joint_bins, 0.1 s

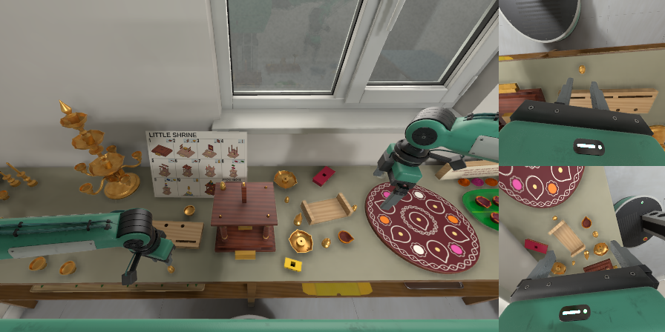R joints -65 110 56 118 93 -76 -31, 485 -376 301, 0 1 -100, -97 24 0, 110. L joints 63 63 -103 131 56 -72 60, 353 269 110, -1 1 -100, 24 97 0, 34. Torso joints 740. Base. Head 0 47. Camera 134 0 770, 68 0 -73, 0 -100 0

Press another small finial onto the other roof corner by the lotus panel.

128 128 128 128 128 128 128 255 125 127 127 125 125 131 128 80 128 128 128 128 128 128
